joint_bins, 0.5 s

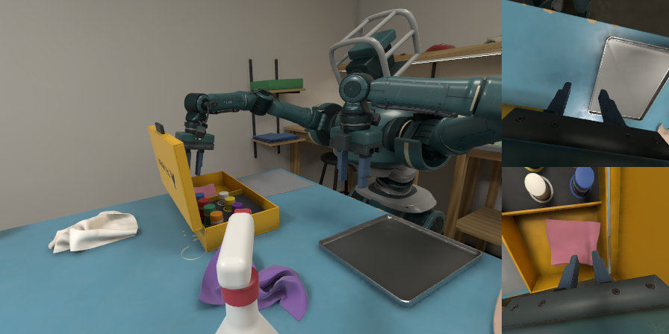R joints 113 9 -118 43 -62 81 -70, 649 -121 101, 20 2 -98, 97 16 20, 24. L joints 128 59 -103 122 -63 97 -116, 341 230 118, 0 0 -100, -2 100 0, 50. Torso joints 260. Base. Camera 792 668 338, -38 -88 -29, -91 41 -6

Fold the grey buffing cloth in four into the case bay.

141 156 135 188 124 127 90 56 128 81 135 142 140 98 184 116 129 128 128 128
